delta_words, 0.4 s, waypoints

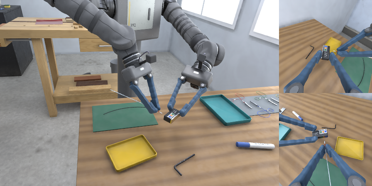R 72 365 512, 46 80 -39, -64 0 -77, 0. L 146 352 501, -52 57 -64, -77 0 63, 28. Camera 476, 3 51 86, 100 -6 0

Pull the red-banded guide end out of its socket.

R right 2 down 34 near 2 tipaway 0 close 1 L right 0 tipaway 0 close 28
